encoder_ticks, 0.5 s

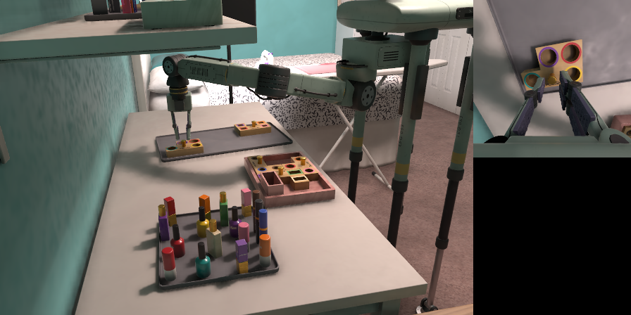R joints -22 105 92 74 -105 -93 -132, 808 -169 878, 0 0 -100, -98 18 0, 26. Torso joints 586. Base. Camera 966 1162 1344, -24 -89 -39, -96 27 -4
1803,3246,3090,2890,856,992,542,26,586,0,0,2048

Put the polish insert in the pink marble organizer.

1797,3218,3101,2908,879,1015,534,26,586,0,0,2048
